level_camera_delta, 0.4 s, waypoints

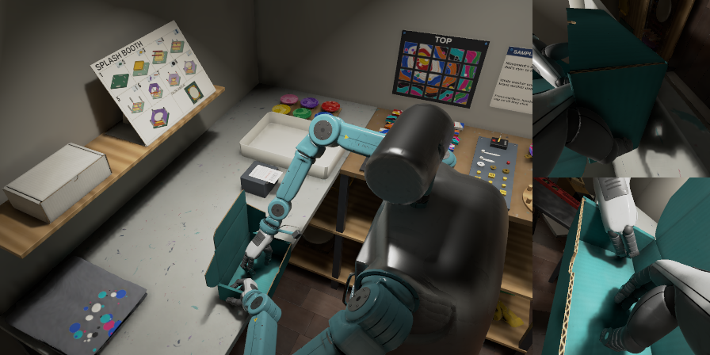R -73 1103 872, 1 100 0, -82 1 -57, 40, tips 15 19 124, 21 74 126, 4 74 125. L -157 1101 754, -74 65 19, -24 1 -97, 4, tips 11 -39 123, 21 -57 123, 4 -58 124. Base. Camera 1129, -3 64 77, 100 5 0

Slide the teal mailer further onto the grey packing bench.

R498502502500500500499t500501500i500500500m500500500 L498503503499500501497t508472486i499512495m501510496 B573453520
